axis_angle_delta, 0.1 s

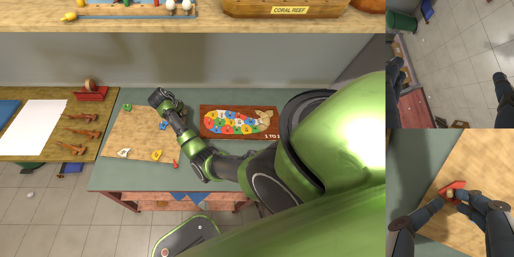R 608 -260 54, 0 0 -100, -1 100 0, 17, tips 0 -17 146, 12 17 147, -12 17 147. L 189 526 2, 59 14 -80, -72 -36 -60, 126, tips 0 75 145, 12 -74 147, -12 -74 147. Base. Head -32 56. Camera 93 -37 819, 47 -30 -83, -53 -85 0

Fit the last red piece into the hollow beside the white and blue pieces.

right position: 0.0 -0.1 -1.4; rotation: -0.11 -0.73 -0.67 0.1; gripper: 0.7; thumb: 0.0 0.6 0.0; index: 0.0 -0.6 0.0; middle: 0.0 -0.5 0.0
left position: 0.0 0.0 0.0; rotation: 0.57 -0.82 0.01 0.1
base: 0.0 0.0 0.0
